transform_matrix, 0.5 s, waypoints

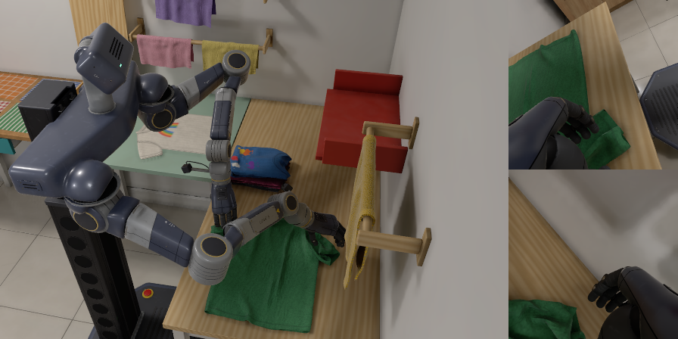R 642 51 882, 16 5 -99, 94 31 16, 50, tips 15 14 125, 21 79 126, 4 78 125, -12 78 122, -27 84 109. L 291 104 874, -10 29 -95, -29 91 31, 44, tips 15 -17 124, 21 -77 126, 4 -76 125, -12 -77 121, -28 -79 110. Base. Camera 591 -945 1982, -13 75 -64, 99 17 0
right matrix: -0.315 0.936 0.155 0.642 0.949 0.310 0.053 0.051 0.001 0.164 -0.987 0.882; gripper: 0.050; thumb: 0.015 0.014 0.125; index: 0.021 0.079 0.126; middle: 0.004 0.078 0.125; ring: -0.012 0.078 0.122; little: -0.027 0.084 0.109
left matrix: -0.951 -0.294 -0.096 0.291 -0.309 0.905 0.292 0.104 0.001 0.307 -0.952 0.874; gripper: 0.044; thumb: 0.015 -0.017 0.124; index: 0.021 -0.077 0.126; middle: 0.004 -0.076 0.125; ring: -0.012 -0.077 0.121; little: -0.028 -0.079 0.110
base: 0.000 0.000 0.000

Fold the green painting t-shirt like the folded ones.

right matrix: -0.278 0.955 0.107 0.639 0.961 0.277 0.030 0.053 -0.001 0.111 -0.994 0.875; gripper: 0.030; thumb: 0.015 0.024 0.125; index: 0.021 0.070 0.126; middle: 0.004 0.069 0.125; ring: -0.012 0.070 0.122; little: -0.028 0.072 0.109
left matrix: -0.951 -0.294 -0.096 0.286 -0.309 0.905 0.292 0.096 0.001 0.308 -0.952 0.861; gripper: 0.045; thumb: 0.015 -0.016 0.125; index: 0.021 -0.077 0.125; middle: 0.004 -0.077 0.125; little: -0.028 -0.078 0.109
